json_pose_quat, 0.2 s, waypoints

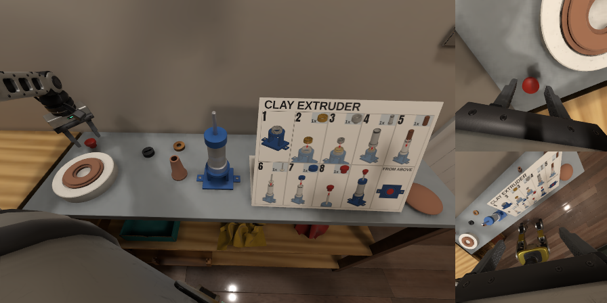R 395 -83 538, 0 0 -100, 0 -100 0, 110. L 331 685 43, -1 0 -100, -96 29 0, 56. Base. Head 24 49. Camera 111 32 505, 60 27 -75, 41 -91 0
{"right": {"position": [0.395, -0.083, 0.538], "rotation": [0.000, -1.000, 0.000, 0.000], "gripper": 0.110}, "left": {"position": [0.331, 0.685, 0.043], "rotation": [0.003, 0.595, -0.803, 0.000], "gripper": 0.056}, "base": [0.000, 0.000, 0.000], "head": [0.426, 0.849]}

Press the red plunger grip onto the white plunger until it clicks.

{"left": {"position": [0.332, 0.687, 0.026]}}
